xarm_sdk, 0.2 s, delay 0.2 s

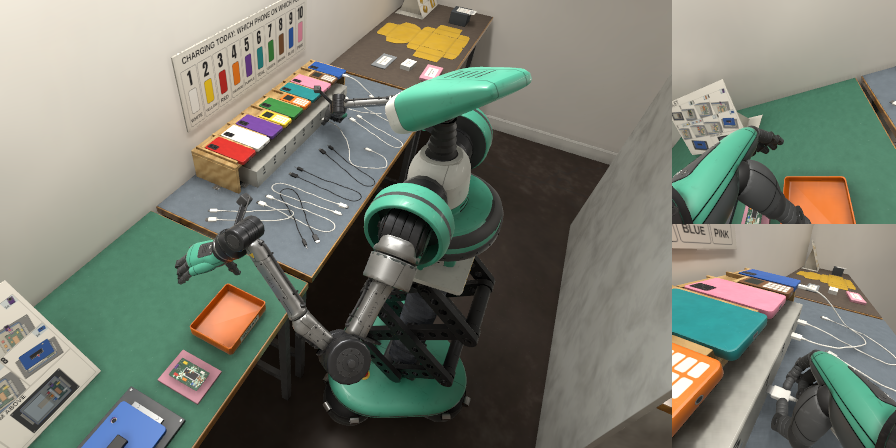R 617 -521 33, 46 -1 -89, 0 -100 1, 4, tips 18 33 106, 18 60 108, 7 45 62, -10 43 56, -22 42 51. L 436 428 203, 7 -16 -98, -91 -42 0, 96, tips 15 12 123, 21 -106 124, 4 -106 125, -13 -107 122, -28 -104 102. Base. Camera -58 876 1014, 27 -64 -72, -89 -45 6
right.set_servo_cartesian([616.8, -521.3, 33.1, 179.4, -27.1, 0.3])
right.set_gripper_position(40)
right.move_thumb(17.7, 32.9, 106.3)
right.move_index(18.1, 59.6, 108.1)
right.move_middle(6.7, 45.1, 62.5)
right.move_ring(-9.9, 42.7, 55.6)
right.move_little(-21.7, 41.7, 51.0)
left.set_servo_cartesian([435.9, 428.2, 202.8, 179.9, -10.2, -64.9])
left.set_gripper_position(850)
left.move_thumb(15.1, 12.0, 123.1)
left.move_index(21.1, -105.7, 124.2)
left.move_middle(4.0, -106.2, 125.3)
left.move_ring(-12.5, -106.9, 121.5)
left.move_little(-28.1, -104.4, 102.2)
base.move(0.0, 0.0, 0.0)

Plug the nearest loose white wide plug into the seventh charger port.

right.set_servo_cartesian([620.9, -522.2, 32.0, 178.8, -27.2, -0.5])
right.set_gripper_position(0)
right.move_thumb(18.2, 40.6, 102.4)
right.move_index(20.0, 51.0, 103.4)
right.move_middle(6.7, 44.3, 63.1)
right.move_ring(-10.1, 42.5, 56.0)
right.move_little(-21.4, 41.7, 51.1)
left.set_servo_cartesian([435.9, 428.3, 202.8, 179.9, -10.2, -64.9])
